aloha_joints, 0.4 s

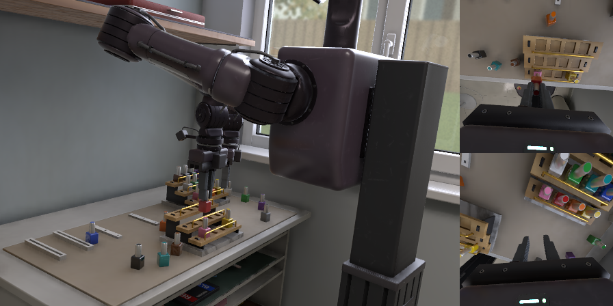R joints 108 34 -125 96 -65 12 -66, 506 -188 118, 0 0 -100, 58 -81 0, 29. L joints 109 26 -110 124 -71 8 14, 350 65 158, -1 0 -100, 13 -99 0, 13. Torso joints 746. Base. Camera -401 857 470, 64 -75 -18, -74 -66 9
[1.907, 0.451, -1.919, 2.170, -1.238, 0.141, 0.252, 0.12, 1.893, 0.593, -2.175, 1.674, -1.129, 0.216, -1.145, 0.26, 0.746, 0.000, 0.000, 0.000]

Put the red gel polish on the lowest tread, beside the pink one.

[1.825, 0.289, -1.945, 2.048, -1.193, 0.076, 0.267, 0.08, 1.897, 0.594, -2.173, 1.676, -1.131, 0.218, -1.144, 0.26, 0.744, 0.000, 0.000, 0.000]
